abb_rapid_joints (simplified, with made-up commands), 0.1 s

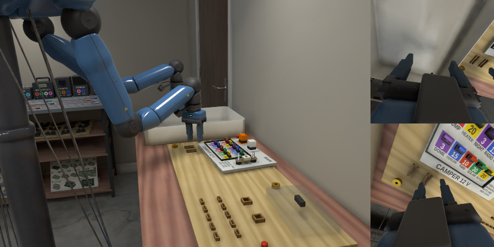R joints 0 13 100 0 -112 -15, 512 -217 77, 3 -1 -100, 26 -97 1, 39. L joints -20 39 69 0 -108 0, 616 20 133, 0 0 -100, -34 -94 0, 94. Torso joints 738. Base. Camera -293 -1116 497, 62 74 -28, 76 -65 -4
T_ROB_R: MoveAbsJ [0.0,13.2,100.3,-0.4,-111.7,-15.0], v10, fine, tool0;
T_ROB_R: g_MoveTo 39.4;
T_ROB_L: MoveAbsJ [-20.1,39.0,69.1,-0.2,-108.1,0.3], v10, fine, tool0;
T_ROB_L: g_MoveTo 94.0;
Set_torso [738.3];
Set_base [0.0,0.0,0.0];

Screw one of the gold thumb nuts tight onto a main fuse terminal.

T_ROB_R: MoveAbsJ [-6.6,11.3,99.7,0.1,-109.6,-16.2], v400, fine, tool0;
Set_base [0.1,-0.1,0.0];
